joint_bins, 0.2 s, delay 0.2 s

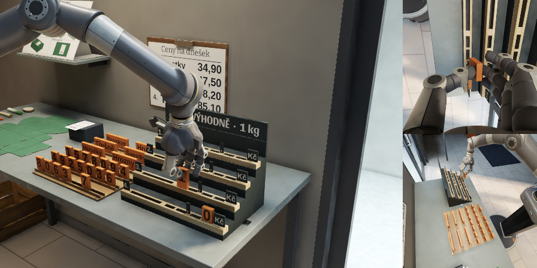R joints 37 59 -22 65 14 82 -103, 568 -451 1026, 15 26 -96, 96 20 20, 8, tips 0 -1 170, 30 37 178, 0 30 179, -30 37 178. Torso joints 902. Camera -56 -1275 1517, 61 71 -34, 76 -65 0

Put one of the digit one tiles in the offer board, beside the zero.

132 142 130 116 130 125 129 0 128 128 128 128 128 128 128 128 128 128 128 128 128
